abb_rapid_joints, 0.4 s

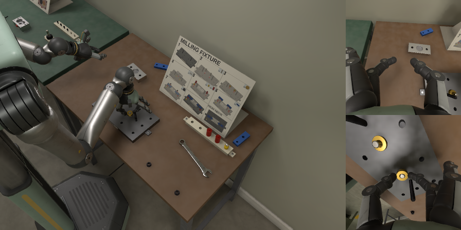R joints 7 -1 -35 98 15 -106 39, 430 -19 55, -3 0 -100, 95 -31 -3, 24, tips 0 -24 145, 23 89 140, 0 17 146, -23 89 139. L joints -15 51 -40 136 51 -60 111, 450 288 174, 76 14 -64, 18 -98 -1, 30, tips 0 25 145, 23 -100 131, 0 -23 147, -23 -100 131. Torso joints 935. Base. Camera 138 -819 1158, 33 49 -81, 83 -55 0
T_ROB_R: MoveAbsJ [6.9,-1.0,-35.5,98.2,14.5,-106.1,39.5], vmax, fine, tool0;
T_ROB_R: g_MoveTo 23.9;
T_ROB_R: Set_thumb [0.0,-24.3,144.8];
T_ROB_R: Set_index [23.0,89.1,139.5];
T_ROB_R: Set_middle [0.0,17.3,146.0];
T_ROB_R: Set_ring [-23.0,89.1,139.5];
T_ROB_L: MoveAbsJ [-14.7,50.6,-39.7,135.7,51.4,-59.9,110.7], vmax, fine, tool0;
T_ROB_L: g_MoveTo 30.2;
T_ROB_L: Set_thumb [0.0,24.9,144.8];
T_ROB_L: Set_index [23.0,-100.2,131.3];
T_ROB_L: Set_middle [0.0,-23.0,146.8];
T_ROB_L: Set_ring [-23.0,-100.3,131.3];
Set_torso [935.4];
Set_base [0.0,0.0,0.0];

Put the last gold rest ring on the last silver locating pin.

T_ROB_R: MoveAbsJ [6.3,-1.3,-35.1,96.1,14.5,-103.5,39.1], vmax, fine, tool0;
T_ROB_R: g_MoveTo 9.3;
T_ROB_R: Set_thumb [0.0,-22.1,143.6];
T_ROB_R: Set_index [23.0,89.0,139.6];
T_ROB_R: Set_middle [0.0,14.3,146.0];
T_ROB_R: Set_ring [-23.0,89.0,139.6];
T_ROB_L: g_MoveTo 30.3;
T_ROB_L: Set_thumb [0.0,25.0,144.7];
T_ROB_L: Set_index [23.0,-103.6,128.0];
T_ROB_L: Set_middle [0.0,-23.0,146.1];
T_ROB_L: Set_ring [-23.0,-103.6,128.0];
Set_base [0.0,-0.1,0.0];
